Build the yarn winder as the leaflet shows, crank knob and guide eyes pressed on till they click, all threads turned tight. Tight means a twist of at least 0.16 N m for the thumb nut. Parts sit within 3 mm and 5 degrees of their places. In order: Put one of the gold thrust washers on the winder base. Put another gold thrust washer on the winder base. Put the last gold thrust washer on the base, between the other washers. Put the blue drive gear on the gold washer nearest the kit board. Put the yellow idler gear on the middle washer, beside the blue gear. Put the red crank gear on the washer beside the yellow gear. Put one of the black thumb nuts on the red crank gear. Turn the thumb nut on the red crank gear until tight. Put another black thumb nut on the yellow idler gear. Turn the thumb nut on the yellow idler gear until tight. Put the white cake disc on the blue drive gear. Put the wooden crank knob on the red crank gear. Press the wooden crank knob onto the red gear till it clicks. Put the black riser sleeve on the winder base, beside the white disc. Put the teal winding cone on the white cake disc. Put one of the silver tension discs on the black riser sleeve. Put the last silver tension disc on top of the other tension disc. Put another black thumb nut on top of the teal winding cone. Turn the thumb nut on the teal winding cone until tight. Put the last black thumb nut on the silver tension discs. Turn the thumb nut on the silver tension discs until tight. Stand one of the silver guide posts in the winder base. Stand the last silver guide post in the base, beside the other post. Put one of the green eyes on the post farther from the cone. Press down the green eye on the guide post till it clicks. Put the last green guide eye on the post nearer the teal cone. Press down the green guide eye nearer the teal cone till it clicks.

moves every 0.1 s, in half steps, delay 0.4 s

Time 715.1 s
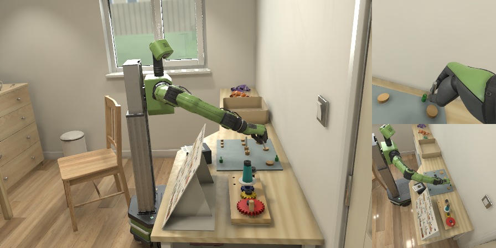C518 R587651615542588523590465474000t515535624i516555625m507545563r490543556e480590625

R493494452498536484500
R488494453498536484500
R484494451499534486500
R482494451499534486500
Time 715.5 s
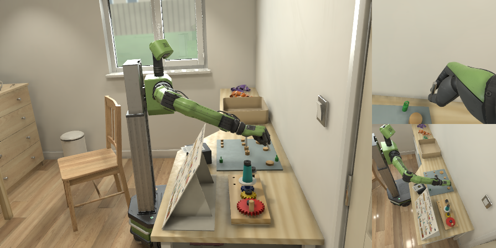C518 R588649603557582506574452453000t515535624i516555625m507545563r490543556e475596623

R477496452500536487500
R476498453502536486500
R474494454503536488500
R473496455504536489500
